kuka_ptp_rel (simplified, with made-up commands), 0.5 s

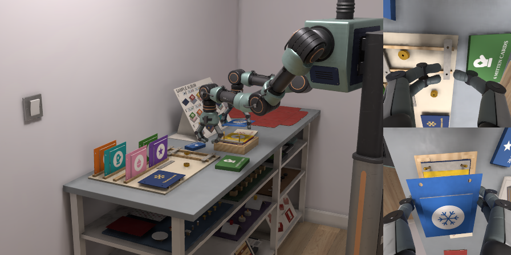R joints 43 -13 51 -9 -95 -5, 622 -114 119, 0 1 -100, 97 23 0, 114, tips 0 -67 146, 12 64 147, -12 65 146. L joints 36 -13 57 -10 -94 20, 596 121 86, 0 0 -100, -97 -22 0, 20, tips 0 19 130, 12 -18 131, -12 -18 131. Torso joints 816. Base. Camera -763 1768 741, 64 -72 -26, -75 -66 0

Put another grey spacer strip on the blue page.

R: PTP_REL {A1 -0.21, A2 -0.23, A3 0.44, A4 -0.58, A5 -0.11, A6 -0.23}
R: GRIP(99.3)
L: PTP_REL {A1 0.33, A2 0.81, A3 -4.11, A4 0.68, A5 3.67, A6 0.75}
L: GRIP(20.6)
